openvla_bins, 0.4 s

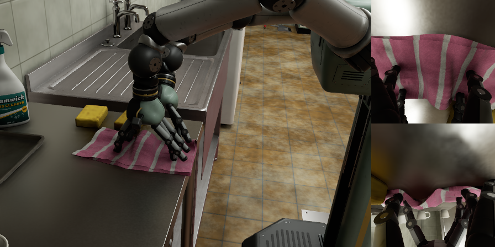R -83 40 1045, -16 96 -24, 98 12 -18, 115, tips 0 -69 146, 23 97 134, 0 63 150, -23 95 135. L -100 69 986, -4 90 43, -98 -13 18, 126, tips 0 75 145, 23 -102 130, 0 -72 147, -23 -100 132. Camera 529, 4 -89 -45

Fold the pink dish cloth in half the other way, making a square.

130 127 127 128 128 128 232 128 127 128 128 131 126 128 133 126 128 126 130 130 127 127 128 128 128 198 128 124 128 128 134 133 128 134 129 128 136 134
